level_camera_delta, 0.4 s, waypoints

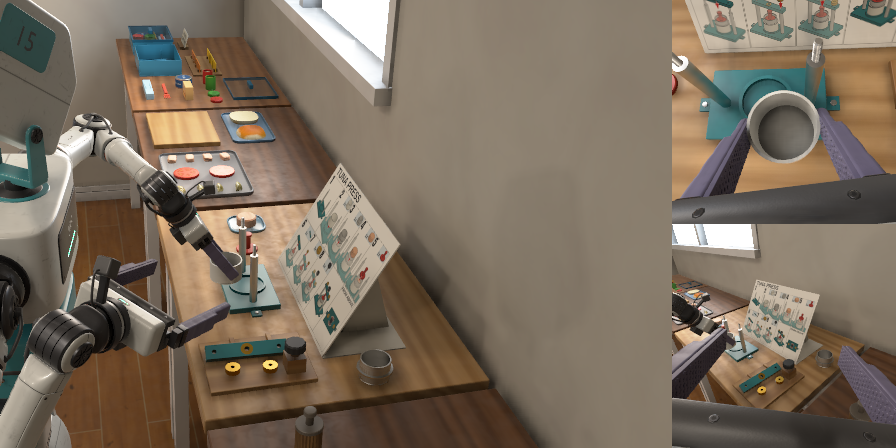R -184 670 1058, 43 23 87, 85 21 -48, 128. L -189 968 1642, 52 82 23, 41 0 -91, 72. Base. Camera 1926, 3 46 89, 100 -6 0

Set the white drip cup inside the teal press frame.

R500500500500500500500 L505510534500503500496 B500500500
